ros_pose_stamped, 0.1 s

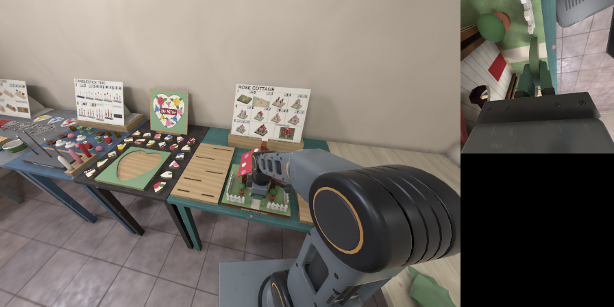R 381 38 90, 1 0 -100, -97 26 -1, 13. Base. Camera 24 163 630, 75 -3 -66, -4 -100 0
pose: {position: {x: 0.3806, y: 0.0377, z: 0.0902}, orientation: {x: -0.607, y: 0.794, z: -0.003, w: 0.001}}
gripper: {position: 0.0128}
base: {forward: 0.0000, left: 0.0000, turn_left: 0.000}

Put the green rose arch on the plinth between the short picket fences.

pose: {position: {x: 0.3807, y: 0.0378, z: 0.0879}, orientation: {x: -0.607, y: 0.794, z: -0.003, w: 0.002}}
gripper: {position: 0.0258}
